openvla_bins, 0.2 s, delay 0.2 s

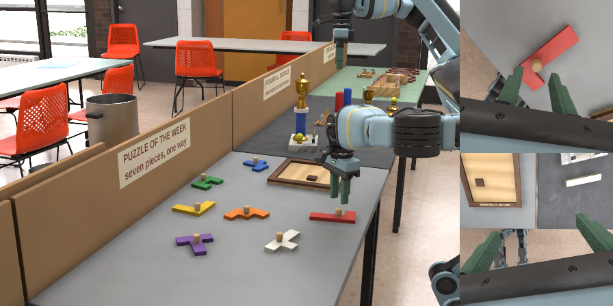R 381 -316 1931, 1 95 31, 15 -30 94, 110. L 305 122 1539, 1 95 30, -41 -27 87, 38. Base. Camera 661, -1 -95 -31

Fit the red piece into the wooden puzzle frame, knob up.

128 128 128 128 128 128 255 128 140 132 128 128 128 89 128 128 128
